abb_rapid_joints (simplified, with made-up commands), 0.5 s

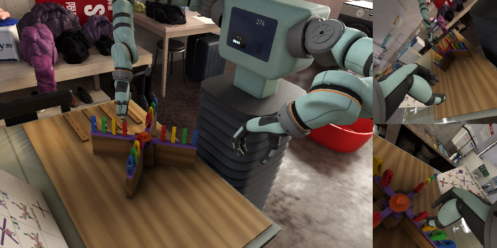R joints 89 57 -111 105 70 -22 40, 470 -130 195, 0 0 -100, 64 77 0, 15, tips 13 20 105, 13 59 106, 6 37 62. L joints 39 88 -33 103 142 -78 -28, 417 336 341, 0 -1 -100, -34 94 0, 31, tips 12 -18 104, 18 -61 105, 4 -62 105. Torso joints 356. Base. Camera 831 577 703, -56 -62 -55, -78 62 9
T_ROB_R: MoveAbsJ [88.9,57.4,-110.6,105.4,70.1,-22.0,40.4], v10, fine, tool0;
T_ROB_R: g_MoveTo 15.3;
T_ROB_R: Set_thumb [12.5,19.8,104.7];
T_ROB_R: Set_index [13.1,58.5,105.6];
T_ROB_R: Set_middle [5.6,36.8,62.0];
T_ROB_L: MoveAbsJ [38.6,87.8,-32.8,103.1,142.1,-78.4,-28.4], v10, fine, tool0;
T_ROB_L: g_MoveTo 30.8;
T_ROB_L: Set_thumb [12.1,-17.7,104.4];
T_ROB_L: Set_index [18.1,-60.8,105.1];
T_ROB_L: Set_middle [3.6,-61.6,105.0];
Set_torso [355.9];
Set_base [0.0,0.0,0.0];

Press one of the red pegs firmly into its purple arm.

T_ROB_R: MoveAbsJ [88.3,57.5,-110.2,105.2,69.4,-22.0,40.5], v10, fine, tool0;
T_ROB_R: g_MoveTo 14.7;
T_ROB_R: Set_thumb [12.7,19.5,104.7];
T_ROB_R: Set_index [13.1,58.4,105.6];
T_ROB_R: Set_middle [5.6,37.0,62.0];
T_ROB_L: MoveAbsJ [38.6,87.7,-32.8,103.0,142.1,-78.4,-28.4], v10, fine, tool0;
T_ROB_L: Set_thumb [12.2,-17.5,104.5];
T_ROB_L: Set_index [18.1,-60.1,105.1];
T_ROB_L: Set_middle [3.6,-61.7,105.0];
